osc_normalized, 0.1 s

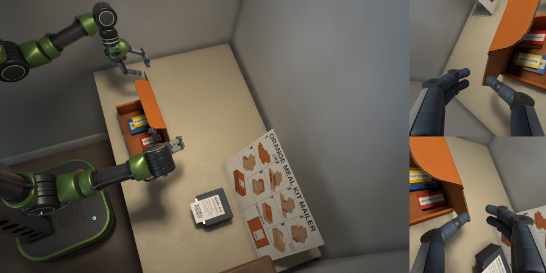R 579 -168 1010, 62 38 -69, 79 -33 52, 29, tips 0 -24 145, 12 22 146, -12 23 147. L 587 166 1014, 60 -42 -68, -80 -25 -55, 29, tips 0 24 145, 12 -22 147, -12 -22 147. Base. Camera 406 -577 2106, 24 33 -91, 91 -40 10

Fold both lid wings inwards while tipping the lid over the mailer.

[0.000, 0.000, 0.000, 0.000, 0.000, 0.000, 0.53, 0.000, 0.000, 0.000, 0.000, 0.000, 0.000, 0.000, 0.000, 0.000, 0.000, 0.002, -0.001, 0.000, 0.000, 0.000, 0.54, 0.000, 0.000, 0.000, 0.000, 0.000, 0.000, 0.000, 0.000, 0.000, 0.000, 0.000, 0.000]
